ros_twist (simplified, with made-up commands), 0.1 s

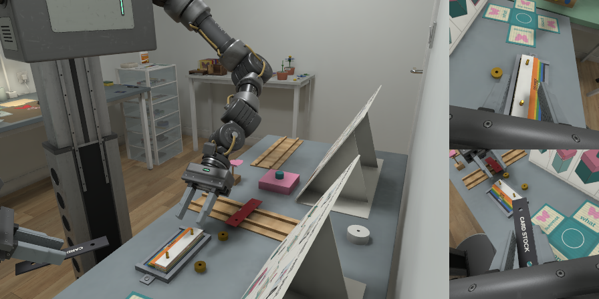R 473 -292 144, 21 76 -61, 96 -27 0, 27. L 483 -19 83, 21 -78 -59, -96 -26 0, 44. Base. Camera 990 -407 487, -66 65 -37, 71 70 -3

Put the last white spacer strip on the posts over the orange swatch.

right_twist: {linear: {x: 0.000, y: 0.000, z: 0.000}, angular: {x: 0.00, y: 0.00, z: 0.00}}
right_gripper: {position: 0.022}
left_twist: {linear: {x: -0.002, y: 0.209, z: 0.012}, angular: {x: 0.02, y: 0.00, z: -0.11}}
left_gripper: {position: 0.044}
cmd_vel: {linear: {x: 0.000, y: 0.000}, angular: {z: 0.00}}
